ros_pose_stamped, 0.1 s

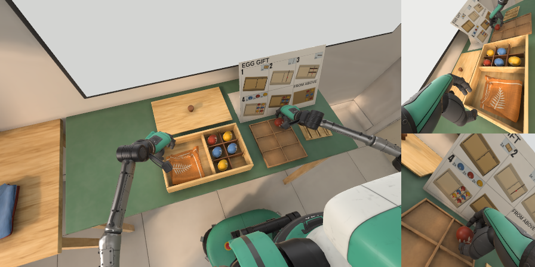R 546 -224 35, 6 0 -100, 100 1 6, 27, tips 15 18 124, 15 75 126, 6 44 74, -10 40 66, -21 39 59. L 481 338 172, 0 0 -100, -72 70 1, 42, tips 15 -18 124, 24 -75 125, 7 -75 125, -10 -40 66, -21 -39 60. Base. Camera 157 303 909, 44 -14 -89, -28 -96 1
right_pose: {position: {x: 0.5458, y: -0.2240, z: 0.0345}, orientation: {x: 0.704, y: 0.710, z: 0.022, w: 0.021}}
right_gripper: {position: 0.0265}
right_thumb: {thumb_x: 0.0150, thumb_y: 0.0180, thumb_z: 0.1243}
right_index: {index_x: 0.0151, index_y: 0.0750, index_z: 0.1257}
right_middle: {middle_x: 0.0058, middle_y: 0.0440, middle_z: 0.0736}
right_ring: {ring_x: -0.0098, ring_y: 0.0401, ring_z: 0.0664}
right_little: {little_x: -0.0211, little_y: 0.0390, little_z: 0.0592}
left_pose: {position: {x: 0.4814, y: 0.3381, z: 0.1721}, orientation: {x: 0.390, y: -0.921, z: -0.003, w: 0.000}}
left_gripper: {position: 0.0419}
left_thumb: {thumb_x: 0.0149, thumb_y: -0.0183, thumb_z: 0.1242}
left_index: {index_x: 0.0236, index_y: -0.0751, index_z: 0.1254}
left_middle: {middle_x: 0.0066, middle_y: -0.0753, middle_z: 0.1253}
left_ring: {ring_x: -0.0098, ring_y: -0.0403, ring_z: 0.0660}
left_little: {little_x: -0.0214, little_y: -0.0391, little_z: 0.0596}
base: {forward: 0.0000, left: 0.0000, turn_left: 0.000}

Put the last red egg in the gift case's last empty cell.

right_pose: {position: {x: 0.5459, y: -0.2240, z: 0.0346}, orientation: {x: 0.704, y: 0.710, z: 0.022, w: 0.021}}
right_gripper: {position: 0.0202}
right_thumb: {thumb_x: 0.0150, thumb_y: 0.0220, thumb_z: 0.1243}
right_index: {index_x: 0.0152, index_y: 0.0689, index_z: 0.1257}
right_middle: {middle_x: 0.0058, middle_y: 0.0441, middle_z: 0.0738}
right_ring: {ring_x: -0.0098, ring_y: 0.0402, ring_z: 0.0664}
right_little: {little_x: -0.0208, little_y: 0.0390, little_z: 0.0592}
left_pose: {position: {x: 0.4813, y: 0.3381, z: 0.1721}, orientation: {x: 0.390, y: -0.921, z: -0.003, w: 0.000}}
left_gripper: {position: 0.0420}
left_thumb: {thumb_x: 0.0150, thumb_y: -0.0181, thumb_z: 0.1242}
left_ring: {ring_x: -0.0098, ring_y: -0.0404, ring_z: 0.0661}
left_little: {little_x: -0.0212, little_y: -0.0391, little_z: 0.0596}
base: {forward: 0.0000, left: 0.0001, turn_left: 0.000}
